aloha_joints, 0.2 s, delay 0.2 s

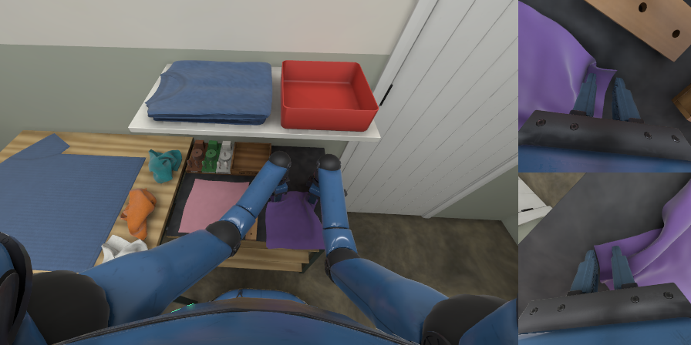R joints -1 18 83 1 -103 -61, 540 -205 13, -3 2 -100, -89 46 3, 24. L joints -29 31 63 1 -95 -42, 543 -46 13, -3 -1 -100, 95 32 -3, 27. Torso joints 619. Head 3 54. Camera 102 4 795, 58 3 -81, 5 -100 0
[-0.505, 0.540, 1.101, 0.023, -1.663, -0.733, 0.28, -0.014, 0.315, 1.456, 0.019, -1.797, -1.072, 0.25, 0.619, 0.051, 0.950]

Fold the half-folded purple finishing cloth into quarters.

[-0.509, 0.531, 1.113, 0.020, -1.660, -0.729, 0.19, -0.021, 0.310, 1.460, 0.011, -1.798, -1.067, 0.23, 0.618, 0.053, 0.949]
